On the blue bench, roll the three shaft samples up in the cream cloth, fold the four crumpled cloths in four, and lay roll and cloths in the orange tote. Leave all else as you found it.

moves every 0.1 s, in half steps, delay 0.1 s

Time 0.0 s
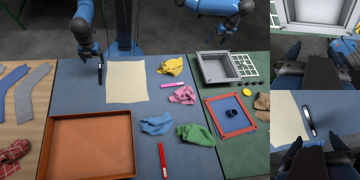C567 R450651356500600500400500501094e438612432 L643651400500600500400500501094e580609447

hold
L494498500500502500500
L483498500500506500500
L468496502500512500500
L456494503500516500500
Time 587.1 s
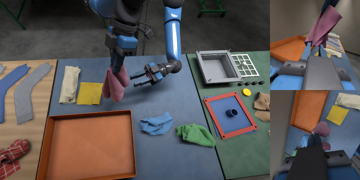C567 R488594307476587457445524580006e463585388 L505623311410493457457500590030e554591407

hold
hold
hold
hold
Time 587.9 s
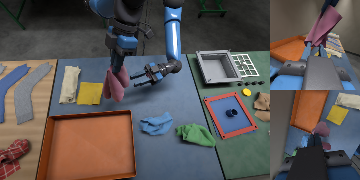C567 R488594307476587457445524580006e463585388 L505623311410493457457500590030e554591407

hold
hold
hold
hold
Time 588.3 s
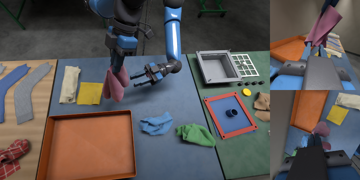C567 R488594307476587457445524580006e463585388 L505623311410493457457500590030e554591407

hold
hold
hold
hold
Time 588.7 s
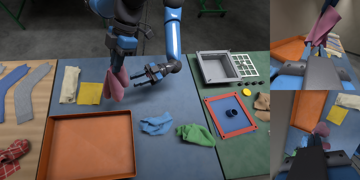C567 R488594307476587458446524580006e464585388 L505623311410493457457500590030e554591407

hold
hold
hold
hold
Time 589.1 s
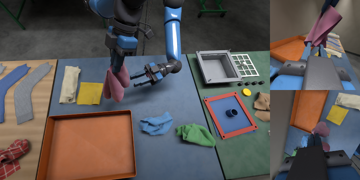C567 R488594307475587458445523581006e464585388 L505623311410493457457500590030e554591407

hold
hold
hold
hold
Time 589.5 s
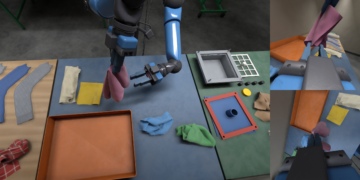C567 R488594307476587457445524580006e463585388 L505623311410493457457500590030e554591407

hold
hold
hold
hold
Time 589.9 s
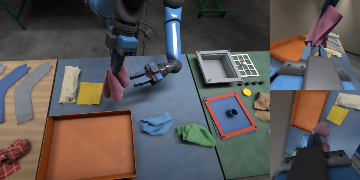C567 R488594307476587457445524580006e463585388 L505623311410493457457500590030e554591407

hold
hold
hold
hold
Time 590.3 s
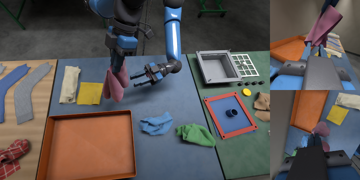C567 R488594307476587457445524580006e463585388 L505623311410493457457500590030e554591407

hold
hold
L500498500497500499500
L498500501492500497500
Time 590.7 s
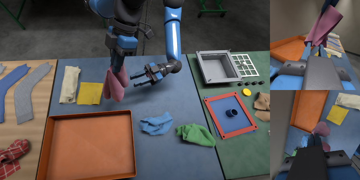C567 R488594307476587457445524580006e463585388 L505623311410493457457500590030e554591407

L498500501487500494500
L498500501484500493503
L498500501479498491500
L496502501476498488505
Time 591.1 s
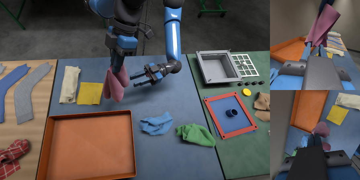C567 R488594307476587457445524580006e463585388 L504623311410493458457509590030e554591407

L496502501473498487500
L496502500473498487506
L490500497478498489500
L484500493484498491500
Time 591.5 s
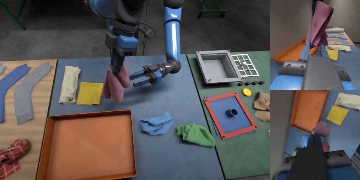C567 R488594307476587457445524580006e463585388 L503623311410493458458533585036e553591407

L479498491490500496500
L477498492
L477498490
L477498490
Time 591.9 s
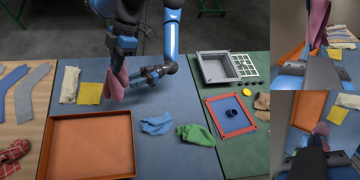C567 R488594307476587457445524580006e463585388 L499623309410493458459539582036e553591405

L481498490
L486498493
L490498496
L492498497
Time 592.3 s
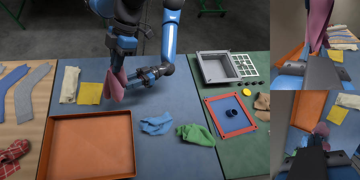C567 R488594307476587457445524580006e463585388 L495623307409493458459539582036e553590403

hold
hold
hold
hold
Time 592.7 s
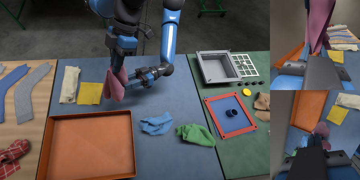C567 R488594307476587457445524580006e463585388 L494622307410493458459539582036e552590402

hold
hold
hold
hold
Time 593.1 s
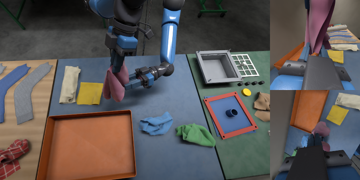C567 R488594307476587457445524580006e463585388 L494622307410493458459539582036e552590402

hold
hold
hold
hold
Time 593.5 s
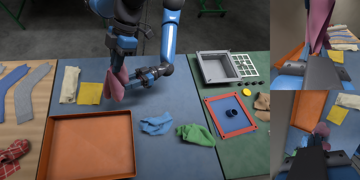C567 R488594307476587457445524580006e463585388 L494622307410493458459539582036e552590402

hold
hold
hold
hold
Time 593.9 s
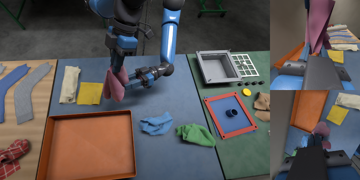C567 R488594307476587457445524580006e463585388 L494622307410493458459539582036e552590402

hold
hold
hold
hold
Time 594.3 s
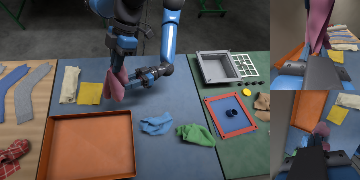C567 R488594307476587457445524580006e463585388 L494622307410493458459539582036e552590402

hold
hold
hold
hold
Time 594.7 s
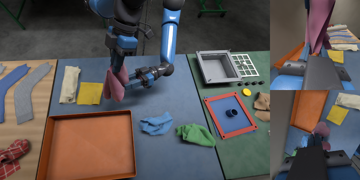C567 R488594307476587457445524580006e463585388 L494622307410493458459539582036e552590402

hold
hold
hold
hold
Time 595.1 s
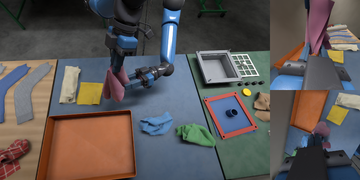C567 R488594307476587458445524580006e463585388 L494622307410493458459539582036e552590402

hold
hold
hold
hold
